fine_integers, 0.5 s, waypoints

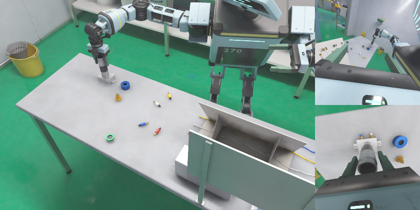R 234 -772 129, 1 0 -100, 26 97 1, 60. L 430 70 381, -1 -100 -7, -99 0 14, 110. Camera 1354 -200 1073, -66 -16 -74, -17 98 -6
23397,-77178,12903,4068,31080,69,5980,43036,6996,38123,13176,-11602,10678,11000

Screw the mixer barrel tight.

23375,-77179,12903,-11295,29219,50,5980,43030,6985,38143,13175,-11603,10676,11000
